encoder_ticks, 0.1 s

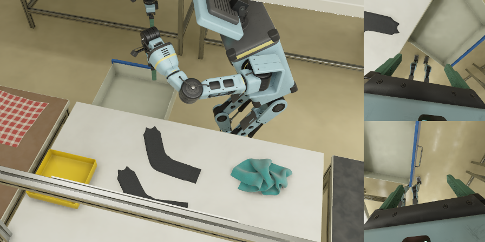R joints 112 56 -62 100 -88 115 -136, 492 -341 1070, 0 0 -100, 0 -100 0, 110. L joints 116 12 -64 79 85 -115 66, 532 49 1081, 0 0 -100, 0 -100 0, 110. Torso joints 415. Base. Camera 652 1422 2446, -12 -60 -79, -98 18 1
3322,2684,1344,3183,1050,3355,498,110,3367,2180,1314,2947,3014,737,2803,110,415,0,0,2048

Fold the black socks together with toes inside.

3323,2683,1343,3182,1050,3355,498,110,3368,2180,1314,2945,3014,737,2802,110,415,1,0,2049
